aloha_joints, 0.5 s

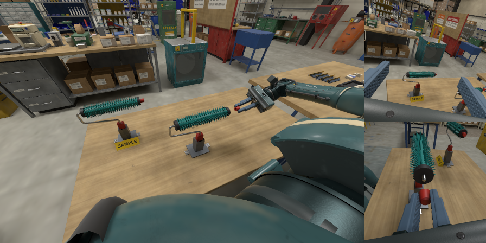R joints 84 94 -105 74 -15 89 -129, 353 -471 225, 23 91 -34, 95 -13 29, 17. L joints 11 65 87 132 -58 92 22, 206 340 563, 85 -52 -7, -51 -86 4, 110. Torso joints 403. Base. Head -29 44. Camera 101 -40 555, 63 -35 -69, -49 -87 0
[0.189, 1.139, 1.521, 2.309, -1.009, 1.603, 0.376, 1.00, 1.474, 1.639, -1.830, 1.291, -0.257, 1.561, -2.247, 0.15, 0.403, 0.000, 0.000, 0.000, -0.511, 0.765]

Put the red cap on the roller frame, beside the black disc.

[0.189, 1.140, 1.521, 2.309, -1.009, 1.602, 0.377, 1.00, 1.477, 1.649, -1.811, 1.361, -0.282, 1.510, -2.214, 0.08, 0.403, 0.000, 0.000, 0.000, -0.508, 0.764]
